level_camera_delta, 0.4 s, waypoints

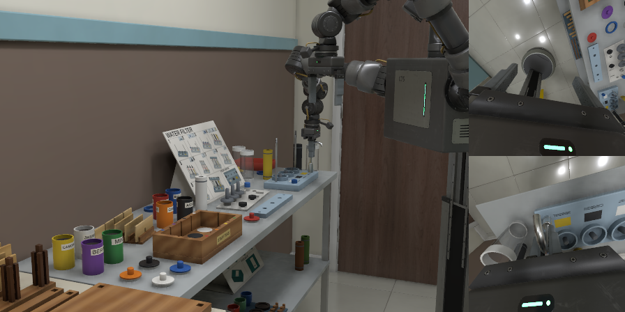R 338 420 2467, 0 100 0, -39 0 -92, 8. L 257 120 1625, 0 100 0, -47 0 88, 110. Base. Camera 528, 0 17 99, 100 0 0

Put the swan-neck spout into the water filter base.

R500500500500499500526 L500501499500501500500 B500500500
